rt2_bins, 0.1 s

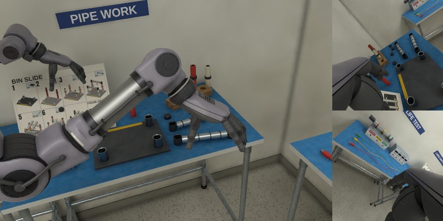R 606 -246 1149, -6 -20 -98, 86 -50 4, 96, tips 15 -12 123, 26 105 124, 5 106 125, -16 106 122, -40 102 103. L 359 340 1145, 0 0 -100, -100 0 0, 96, tips 15 12 123, 26 -105 124, 5 -106 125, -16 -106 122, -40 -102 103. Base. Camera 315 -655 1558, 34 78 -53, 89 -45 -9

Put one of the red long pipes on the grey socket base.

0 128 128 128 128 128 128 0 128 128 128 128 128 128 128 128 128 128 128 128 128 128 128 128 128 128 128 128 128 0 128 128 128 128 128 128 128 128 128 128 128 128 128 128 128 138 114 133
